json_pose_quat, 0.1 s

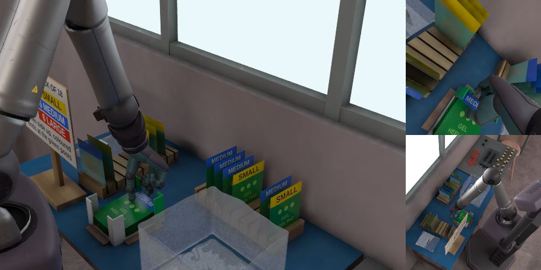R 380 172 44, -32 -15 -94, 91 22 -34, 14, tips 15 26 124, 16 67 125, 6 43 74, -10 39 65, -22 40 58. Base. Camera 51 -711 707, 43 77 -48, 87 -49 1
{"arm": {"position": [0.380, 0.172, 0.044], "rotation": [0.080, -0.606, -0.775, 0.159], "gripper": 0.014, "thumb": [0.015, 0.026, 0.124], "index": [0.016, 0.067, 0.125], "middle": [0.006, 0.043, 0.074], "ring": [-0.010, 0.039, 0.065], "little": [-0.022, 0.040, 0.058]}, "base": [0.000, 0.000, 0.000]}

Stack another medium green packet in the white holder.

{"arm": {"position": [0.388, 0.174, 0.045], "rotation": [0.076, -0.606, -0.776, 0.153], "index": [0.015, 0.067, 0.125], "ring": [-0.010, 0.040, 0.066], "little": [-0.021, 0.039, 0.059]}}
